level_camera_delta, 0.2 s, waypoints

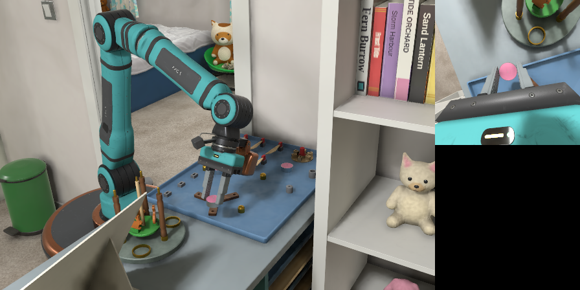R -46 621 1034, -27 91 -32, -76 0 65, 37. Camera 1494, -2 42 91, 100 6 0

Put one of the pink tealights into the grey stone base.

R420507502500511500494
